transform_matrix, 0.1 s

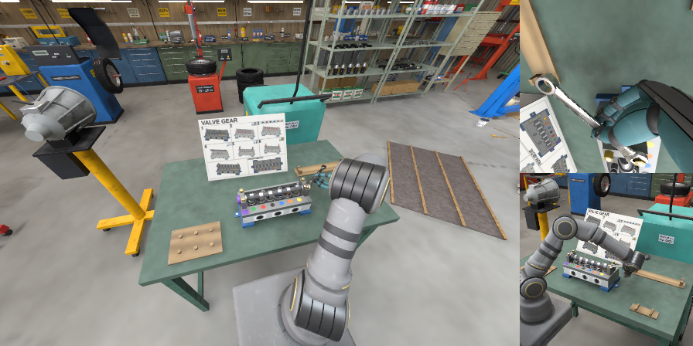R 462 -223 127, 78 62 -12, -17 1 -99, 0, tips 12 32 105, 19 44 105, 5 46 105. Base. Camera 19 138 652, 70 -18 -70, -24 -97 0
matrix: 0.607 -0.166 0.777 0.462 -0.787 0.011 0.617 -0.223 -0.111 -0.986 -0.124 0.127; gripper: 0.000; thumb: 0.012 0.032 0.105; index: 0.019 0.044 0.105; middle: 0.005 0.046 0.105
base: 0.000 0.000 0.000

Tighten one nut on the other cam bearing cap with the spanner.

matrix: 0.607 -0.169 0.776 0.461 -0.786 0.012 0.618 -0.222 -0.113 -0.986 -0.126 0.126; thumb: 0.014 0.047 0.100; index: 0.018 0.036 0.102; middle: 0.005 0.040 0.102
